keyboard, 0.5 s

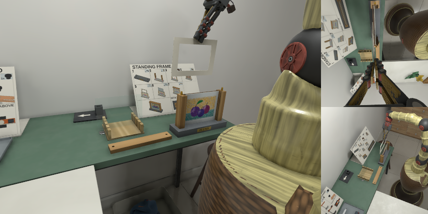R 151 -30 747, -42 89 -19, 43 1 -90, 2. Base. Camera 1163, 1 35 94, 100 -3 0

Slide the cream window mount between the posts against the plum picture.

> d42 f50 w6 x2
